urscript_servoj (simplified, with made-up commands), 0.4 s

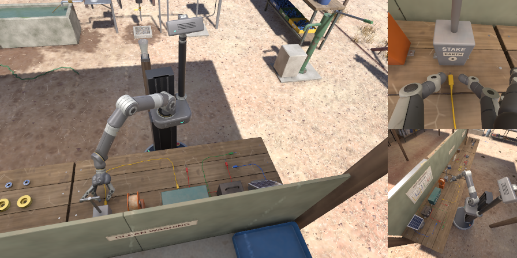R joints 55 51 -8 95 80 42 -48, 529 -550 66, 68 -15 -72, -19 -98 3, 27, tips 0 -26 176, 30 125 157, 0 24 178, -30 125 157. Torso joints 845. Camera 1230 -258 1554, -57 24 -79, 32 94 6
servoj([0.9581, 0.8881, -0.1418, 1.6519, 1.4011, 0.7264, -0.8396])
rq_move(209)
set_thumb([0.000, -0.026, 0.176])
set_index([0.030, 0.125, 0.157])
set_middle([0.000, 0.024, 0.178])
set_ring([-0.030, 0.125, 0.157])
set_torso([0.845])

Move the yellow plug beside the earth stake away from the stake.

servoj([0.9724, 0.9471, -0.1202, 1.6509, 1.5102, 0.7033, -0.9258])
set_thumb([0.000, -0.028, 0.176])
